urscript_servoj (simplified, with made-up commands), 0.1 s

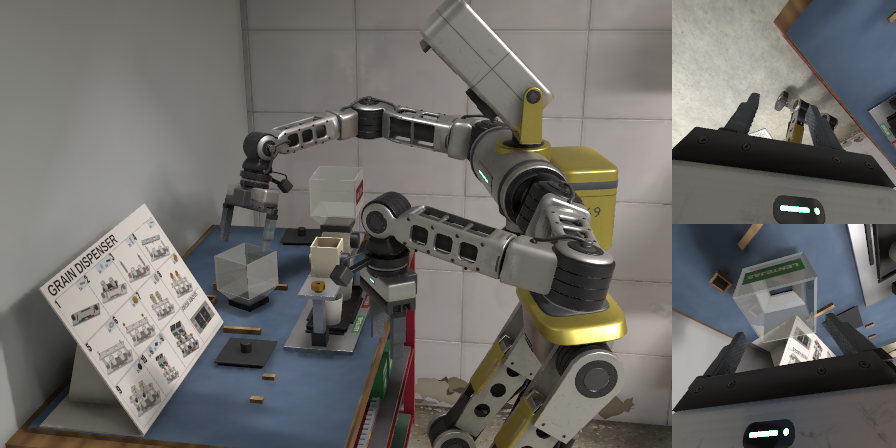R joints 98 37 -101 73 -77 67 -15, 591 -181 940, 22 26 -94, -76 65 0, 110. L joints 112 84 -100 118 -83 99 -128, 345 369 977, 1 0 -100, 29 -96 0, 66. Torso joints 369. Base. Camera 482 1583 1628, -5 -94 -35, -100 6 -3
right: servoj([1.7061, 0.6401, -1.7548, 1.2693, -1.3464, 1.1692, -0.2640])
right: rq_move(1)
left: servoj([1.9528, 1.4619, -1.7503, 2.0671, -1.4441, 1.7222, -2.2395])
left: rq_move(102)
set_torso([0.369])
set_base([0.000, 0.000, 0.0000])

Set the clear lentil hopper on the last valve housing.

right: servoj([1.6835, 0.6404, -1.7597, 1.2704, -1.3578, 1.1454, -0.2634])
left: servoj([1.9525, 1.4610, -1.7503, 2.0665, -1.4439, 1.7224, -2.2393])
set_base([0.000, 0.000, -0.0002])
